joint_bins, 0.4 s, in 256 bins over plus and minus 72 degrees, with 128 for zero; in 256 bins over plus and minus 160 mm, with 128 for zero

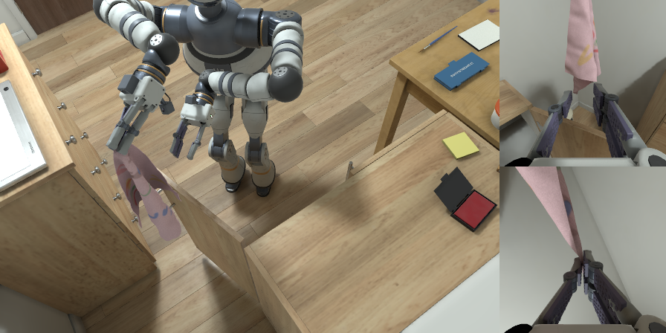R joints 155 -1 62 65 70 67 -72, 618 -27 1226, 95 -20 -24, 29 86 42, 1. L joints 121 15 70 132 18 101 114, 453 0 961, 97 -12 -21, -13 -99 -2, 36. Torso joints 410. Camera 1015 395 1866, -50 -19 -84, -20 97 -10

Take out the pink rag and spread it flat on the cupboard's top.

128 128 128 128 128 128 128 2 128 128 128 128 128 128 128 77 128
